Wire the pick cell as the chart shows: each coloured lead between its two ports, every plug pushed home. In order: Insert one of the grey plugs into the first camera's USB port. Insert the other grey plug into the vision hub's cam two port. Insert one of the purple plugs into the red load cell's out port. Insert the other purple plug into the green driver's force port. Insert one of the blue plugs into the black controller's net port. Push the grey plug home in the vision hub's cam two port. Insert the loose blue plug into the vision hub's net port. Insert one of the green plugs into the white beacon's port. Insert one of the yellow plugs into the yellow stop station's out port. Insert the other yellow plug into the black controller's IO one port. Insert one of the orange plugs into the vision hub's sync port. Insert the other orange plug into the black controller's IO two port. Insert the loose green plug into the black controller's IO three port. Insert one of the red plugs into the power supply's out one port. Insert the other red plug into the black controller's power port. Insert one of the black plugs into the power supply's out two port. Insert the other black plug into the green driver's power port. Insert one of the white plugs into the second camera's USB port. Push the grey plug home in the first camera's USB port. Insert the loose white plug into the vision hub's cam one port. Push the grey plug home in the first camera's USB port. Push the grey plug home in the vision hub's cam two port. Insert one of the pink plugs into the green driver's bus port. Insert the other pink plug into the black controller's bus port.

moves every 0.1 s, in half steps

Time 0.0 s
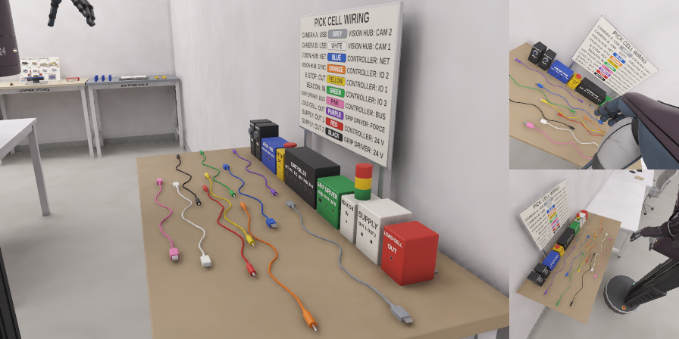C518 R384491526500600500600500506080t513490603i518589604m503590605r489590602l476588586e388419469

hold
Rm500499500
Ri498500500m500484499r500491501l500498501
Ri496500500m500463488r500464495l502480506
Ri496500500m501453468r502446473l505455497
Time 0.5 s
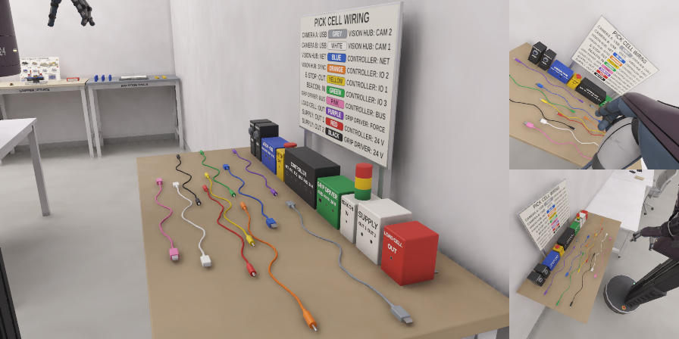C518 R384491526500600500600500506073t513490603i515589604m503562599r489566601l477576590e388419469

Ri497500500m502464463r502457456l506448473
Rm501484473r502480463l503468461
Rl502489470
Rm500499495l500500486
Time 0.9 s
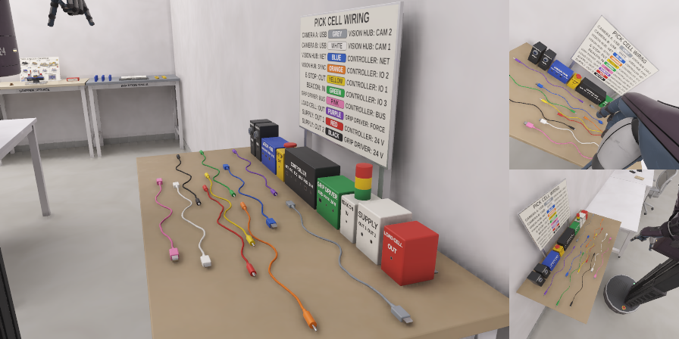C518 R384491526500600500600500506060t513489603i513589604m505537566r491533560l482532554e388419469

Rm500500496r500500495l501500495
Rr500500498l501500498 B501498504
Rr500500498l500500499 B502493513
Rr500500499 B504486526
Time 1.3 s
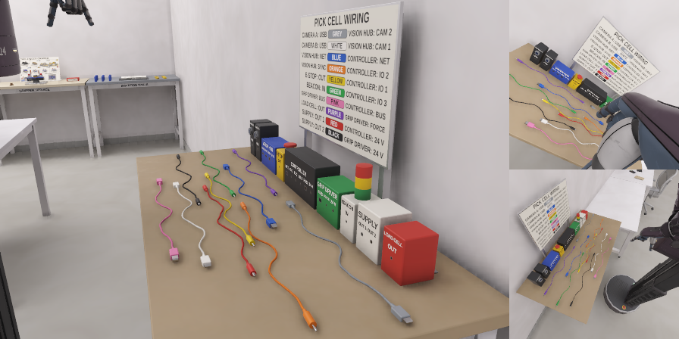C518 R383492526500600500600500508061t513489603i513589604m505537563r491533557l482532551e388419469

B506479540
B509473552
B511468562
B513463570
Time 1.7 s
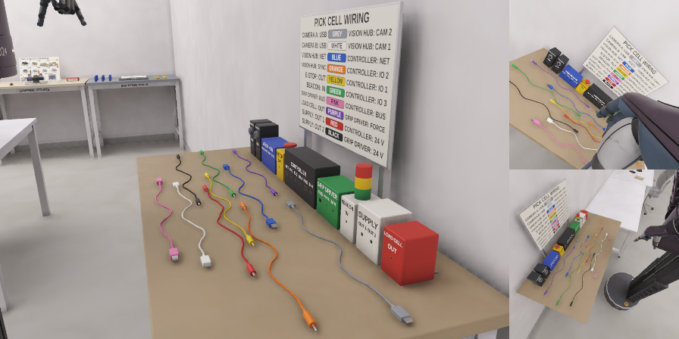C518 R380491520500600500597500523061t513489603i513589604m505537563r491533556l482532550e393419466

B514461575
B515459580
B515459580
B515459580
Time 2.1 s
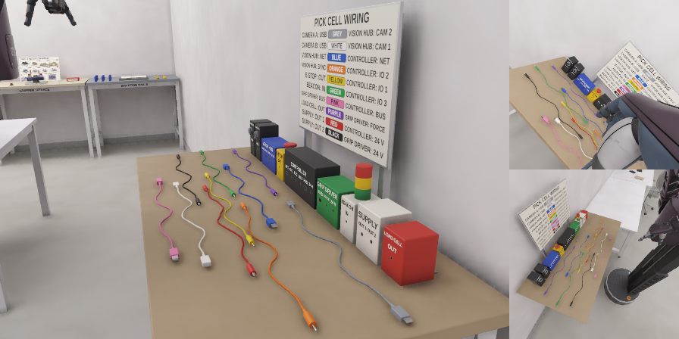C518 R376491513500600500590500544061t513489603i513589604m505537563r491533556l482532550e401419463

B514462574
B513464569
B510469560
B508474550
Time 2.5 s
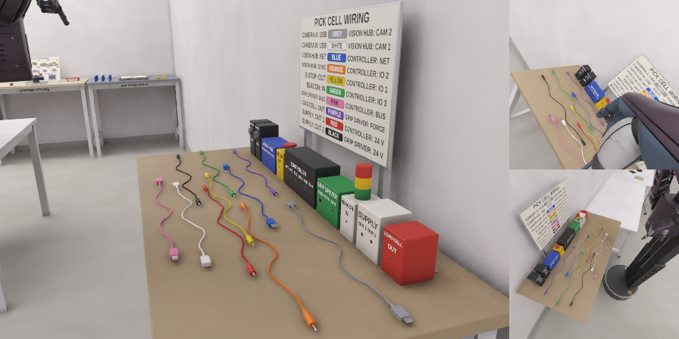C518 R376491506500600500580500560061t513489603i513589604m505537563r491533556l482532550e409419462

B506480538
B504487525
B502494511
hold
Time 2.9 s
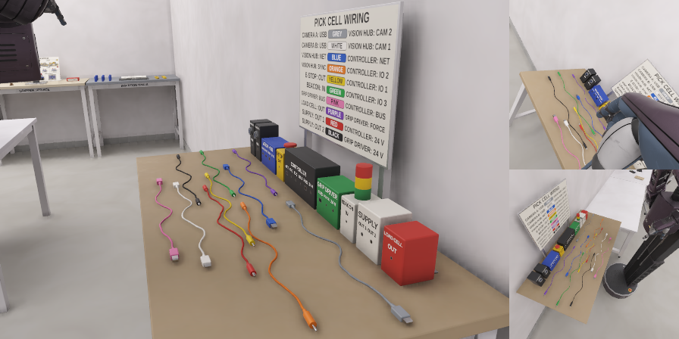C518 R375491504500600500576500565061t513489603i513589604m505537563r491533556l482532550e412419462

hold
hold
hold
hold
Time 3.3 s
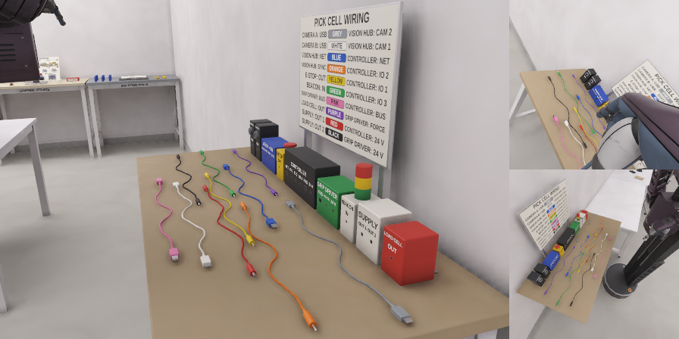C518 R375491504500600500576500565061t513489603i513589604m505537563r491533556l482532550e412419462

hold
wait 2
R500502500
R500510500e500510500
R500522500e500522500
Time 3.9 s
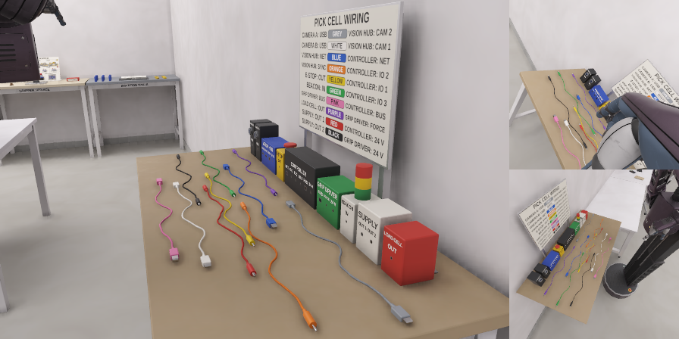C518 R375492504500600500576500565061t513489603i513589604m505537563r491533556l482532550e412419462

R500536500e500536500
R500546500e500544500
R500556500e499550503
R500560500e497552503
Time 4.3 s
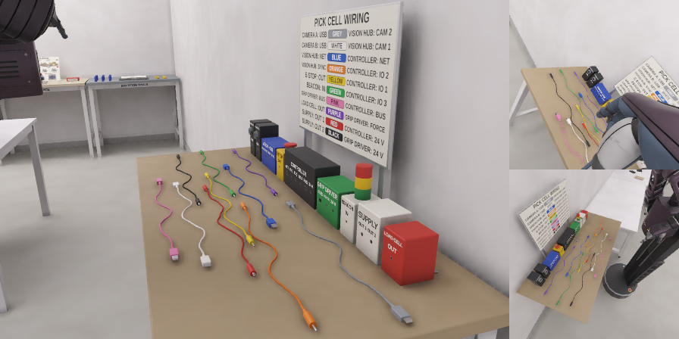C518 R375501504500600500576500565061t513489603i513589604m505537563r491533556l482532550e412427462

R501554502e499550503
R501548502e500548500
R500546500e500546500
R500548500e500546500
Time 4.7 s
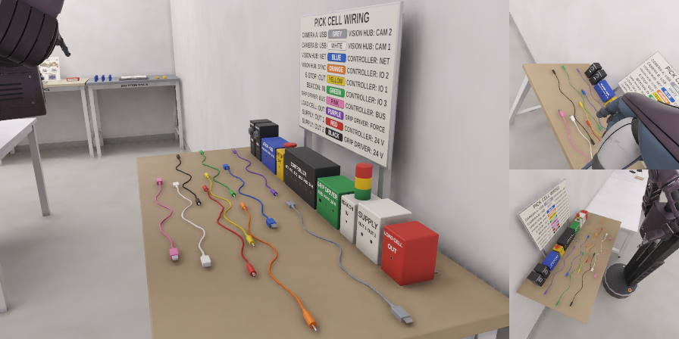C518 R375510504500600500576500565061t513489603i513589604m505537563r491533556l482532550e412436462

R500544500e500546500
R500546500e500546500
R500544500e502546499
R500546500e500546500
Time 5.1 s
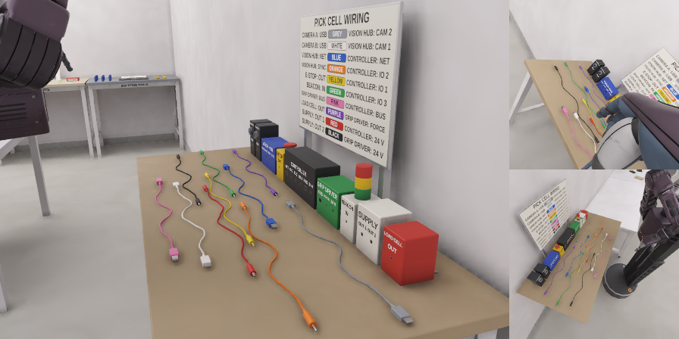C518 R375519504500600500576500565061t513489603i513589604m505537563r491533556l482532550e412445462

R500544500e500546500
R500544500e500546500
R500544500e500546500
R500546500e500546500
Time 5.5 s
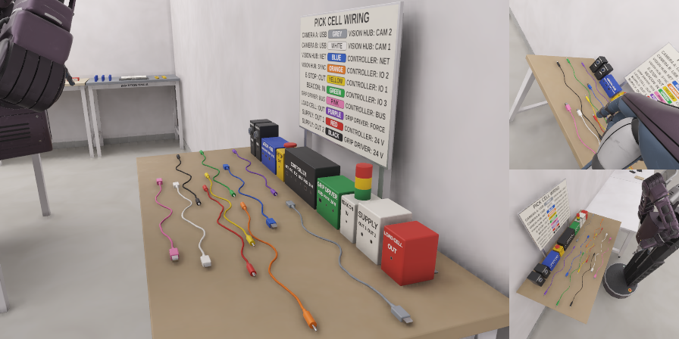C518 R375528504500600500576500565061t513489603i513589604m505537563r491533556l482532550e412454462

R500546500e500546500
R500544500e500546500
R500538500e501544497
R500526500e502536495
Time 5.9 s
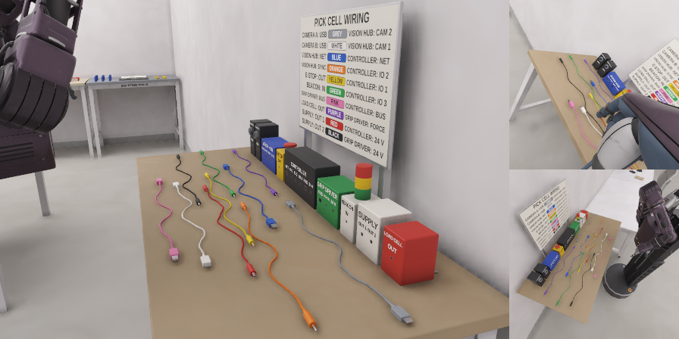C518 R375536504500600500576500565061t513489603i513589604m505537563r491533556l482532550e412463462

R500514500e502522495
Re499508498
hold
hold
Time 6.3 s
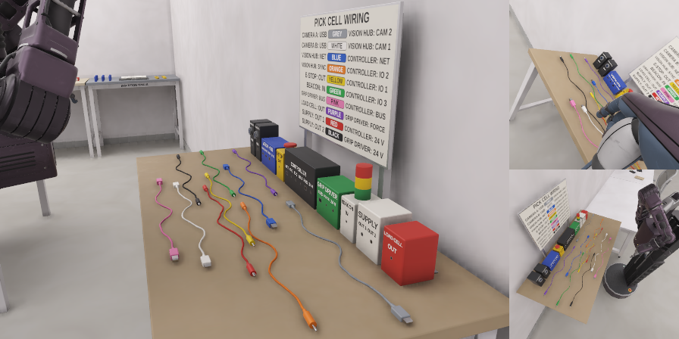C518 R375538504500600500576500565061t513489603i513589604m505537563r491533556l482532550e412465461

hold
hold
R525508517503504503500t500509501i500492501e505492487
R554512533507508506500t500512501i500489501e512486477
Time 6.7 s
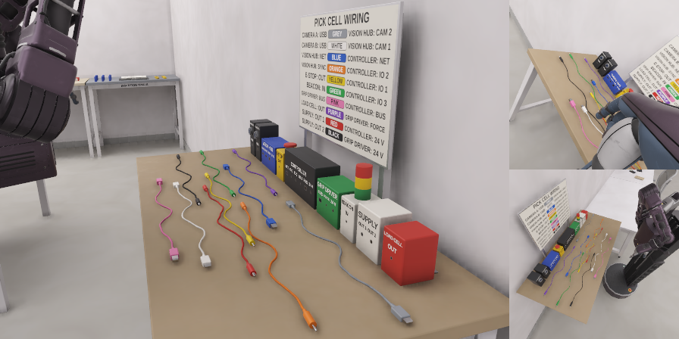C518 R377539506499600501577500564053t513494604i513584605m505537563r492533556l482532550e413465461

R588518548510512508500t500515501i500485501e537490479
R607520553511512510500t500512500i500487500e574512499
R620526553513512509500t500512500i500487500e610536514
R627530548513512509500t500513500i500488500e632554515
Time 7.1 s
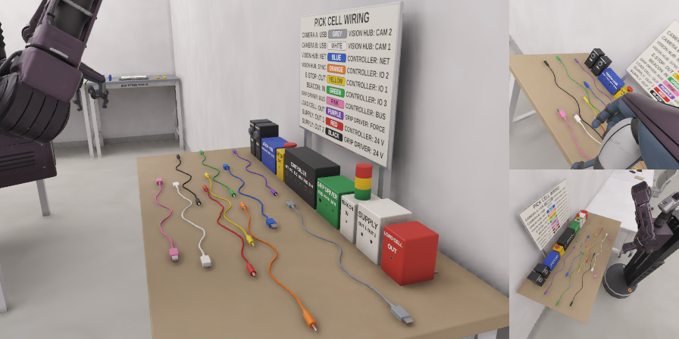C518 R397543516493599509581501558029t513510605i513567605m505537563r491533556l482532550e425466460

R630532540515512509500t500512500i500490500e628558502
R632534530515512509500i500495500e606544481
R630534521517512508500t500502500i500497500e588534467
R629536514514512507500e592542461
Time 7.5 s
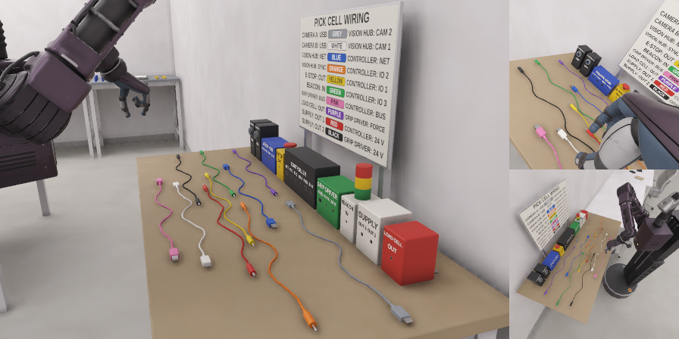C518 R422549521488597519586501552017t513519605i513560605m505537562r491533556l482532550e446475457

R628538506514512507500t500507498i500490498m501500499r500501499l501501499e595554457
R630542501514512507500t500501500i500499500m501500500e592556450
R630544492514512507500t501509498i501492498m500500499r500500499e581554442
R627544485513510505500t500498501i500504501m500500501r500499500e572554437
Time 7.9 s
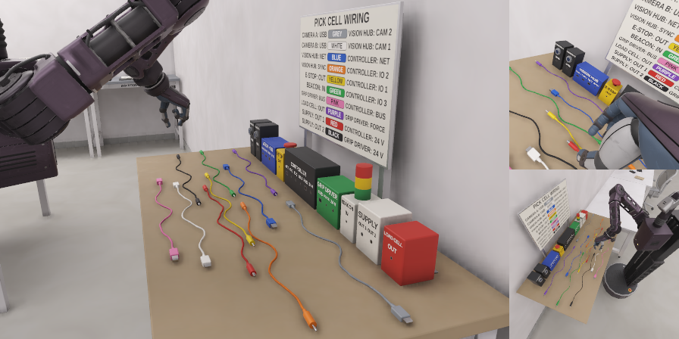C518 R447557522484595528589501545008t513524604i514554604m505537562r492534555l482533550e463485448

R624546479513510505500i499503501l500500501e566556433
R622548474514510502500i499505501e560558429
R620552466513510505500e554562425
R615552459513510505500r500501500e552574420
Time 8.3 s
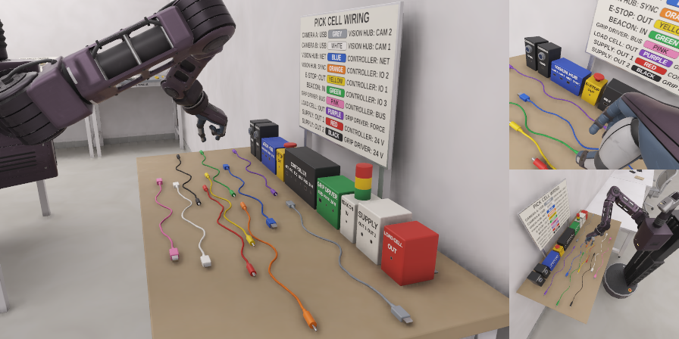C518 R470566516483591537592501540014t513521605i513558605m506537563r492533555l482533550e475496435

R613554454513510505500e547582413
R609554451512510503500e537584416
R609556444512510503500e526584412
R605554440512510503500
